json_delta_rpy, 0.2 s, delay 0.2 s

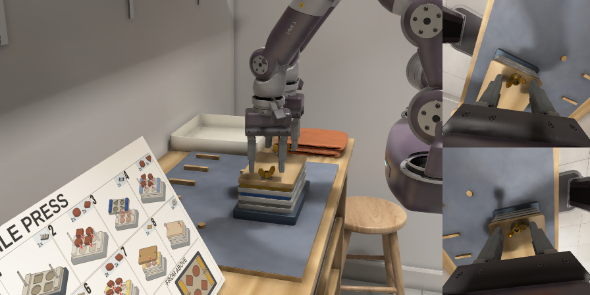R 398 -82 134, 1 -1 -100, -100 2 -1, 53. L 398 82 134, 1 0 -100, 96 27 1, 53. Base. Camera 151 1191 548, 29 -91 -31, -95 -30 -1

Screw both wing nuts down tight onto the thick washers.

{"right": {"position": {"x": 0.2, "y": 0.1, "z": 0.5}, "rotation": {"roll": 0.0, "pitch": 0.0, "yaw": 25.7}}, "left": {"position": {"x": 0.2, "y": -0.1, "z": -0.7}, "rotation": {"roll": 0.0, "pitch": 0.1, "yaw": 25.7}}}
